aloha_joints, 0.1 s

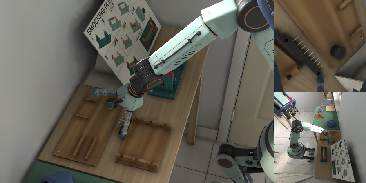R joints -20 14 107 -36 26 111, 538 141 22, 45 -4 -89, 39 -89 24, 142, tips 0 -94 140, 97 56 128, -74 43 144. Torso joints 81. Base. Camera 171 927 1051, 24 -64 -73, -95 -31 -4
[-0.347, 0.236, 1.874, -0.622, 0.448, 1.941, 1.00, 0.000, -0.094, 0.140, 0.097, 0.056, 0.128, -0.074, 0.043, 0.144, 0.081, 0.000, 0.000, 0.000]

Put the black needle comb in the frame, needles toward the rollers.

[-0.344, 0.238, 1.876, -0.619, 0.439, 1.939, 1.00, 0.000, -0.082, 0.147, 0.071, 0.041, 0.147, -0.070, 0.040, 0.147, 0.081, 0.000, 0.000, 0.000]
